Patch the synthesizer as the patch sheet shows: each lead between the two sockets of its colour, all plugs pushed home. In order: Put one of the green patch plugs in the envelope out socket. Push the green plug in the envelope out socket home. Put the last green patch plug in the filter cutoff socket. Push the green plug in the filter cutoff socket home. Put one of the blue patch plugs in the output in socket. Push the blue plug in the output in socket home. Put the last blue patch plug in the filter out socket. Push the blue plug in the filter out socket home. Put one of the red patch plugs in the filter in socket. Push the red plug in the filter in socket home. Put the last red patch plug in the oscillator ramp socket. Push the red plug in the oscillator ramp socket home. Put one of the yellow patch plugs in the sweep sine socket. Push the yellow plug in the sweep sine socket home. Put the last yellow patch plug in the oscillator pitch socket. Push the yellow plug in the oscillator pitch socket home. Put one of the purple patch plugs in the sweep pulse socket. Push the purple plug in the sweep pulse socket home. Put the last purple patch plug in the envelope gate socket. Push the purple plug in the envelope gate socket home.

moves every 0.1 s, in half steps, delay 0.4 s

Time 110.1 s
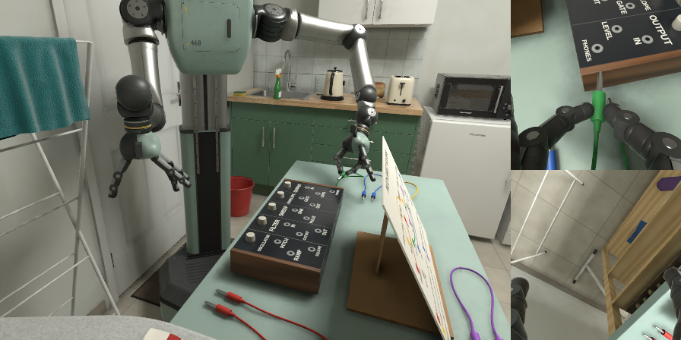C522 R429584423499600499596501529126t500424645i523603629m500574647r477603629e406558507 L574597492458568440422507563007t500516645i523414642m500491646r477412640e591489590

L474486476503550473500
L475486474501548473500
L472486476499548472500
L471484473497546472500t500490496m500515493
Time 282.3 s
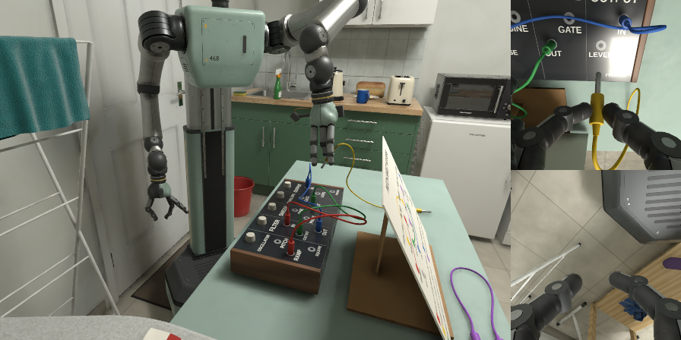C522 R401665529501599486590505544024t500478645i523602629m500520647r477602629e376545600 L548572462521597490544500590008t500515645i523420644m500489646r477421644e566465526

L435502454475542481500i500501500m500508497e474510484
L445526464479536486500t500493498i500502501m500510496r500501500e489532483
L461556478486524491500t500492497i500503501m500512495e512566483
L477584492493512495500t500491496m500514494r500502501e531598485
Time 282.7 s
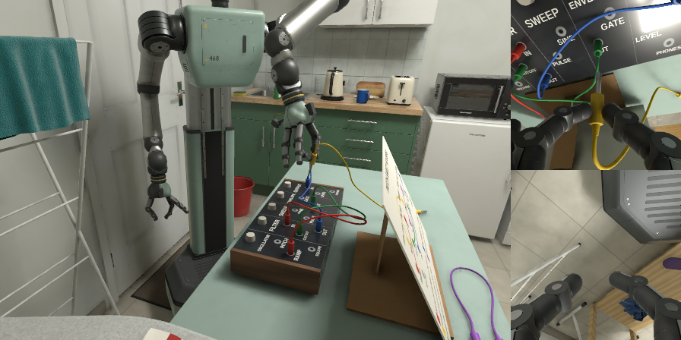C522 R401665529501599486590505544024t500478645i523602629m500520647r477602629e376545600 L533570449532588465574500567008t500515645i523418643m500489646r477418644e550462517

L490588503t500490496i500502501m500515493r500502501e533600490
L495570507t500489495m500517492
L495542507t500491497i500501501m500514494r500502501
L494518504t500494498m500509496r500502501
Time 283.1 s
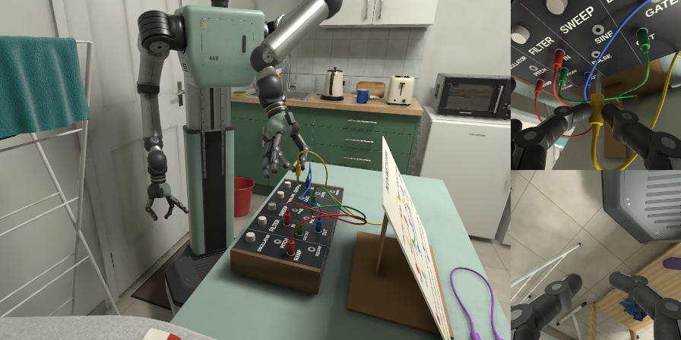C522 R401665529501599486590505544024t500478645i523602629m500520647r477602629e376545600 L523577441530579447587500549008t500514645i523421644m500489646r477420644e544468512

L495504502t500496498i500499500m500507497r500500499
Lt500495498i500498499r500498499
Li500497498r500497498
Lr500497499
